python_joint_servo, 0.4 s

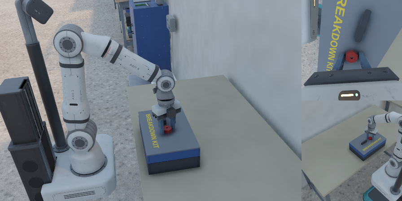R joints 5 0 126 0 54 -117, 415 -32 119, 0 0 -100, 93 38 0, 45. Torso joints 379. Base. Camera 255 -990 813, 9 86 -49, 99 -14 -7
arm.servo_j([0.088, -0.006, 2.203, -0.002, 0.946, -2.047])
arm.gripper.move(0.045)
torso.move(0.379)
base.move(0.000, 0.000, 0.000)

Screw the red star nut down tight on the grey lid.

arm.servo_j([0.087, -0.010, 2.207, -0.003, 0.943, -2.783])
arm.gripper.move(0.023)
